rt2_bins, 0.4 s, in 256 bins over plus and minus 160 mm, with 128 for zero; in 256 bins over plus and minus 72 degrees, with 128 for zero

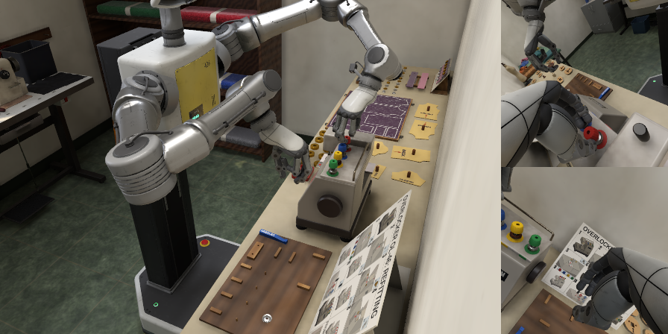R 496 -182 291, 0 0 -100, 100 1 0, 24, tips 15 31 134, 26 71 136, 6 71 135, -11 43 71. L 567 98 274, -1 2 -100, 35 94 1, 26, tips 15 -29 134, 26 -72 135, 7 -72 135, -11 -43 71. Base. Camera 805 -996 894, -38 74 -55, 90 44 -4

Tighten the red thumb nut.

0 128 128 128 128 128 128 196 128 128 128 128 128 128 128 128 128 128 128 128 128 128 124 127 128 179 190 128 128 128 128 128 128 128 128 128 128 128 128 128 128 128
